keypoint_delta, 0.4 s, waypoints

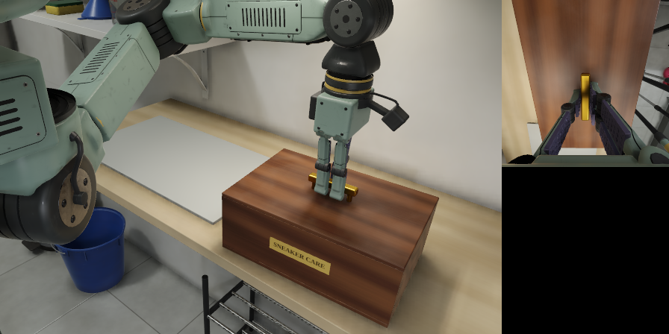R 137 324 528, 0 100 0, -56 0 -83, 13. Base. Camera 462, 1 49 87, 100 -3 0

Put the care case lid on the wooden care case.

R499500500509500514492500489 B500500500
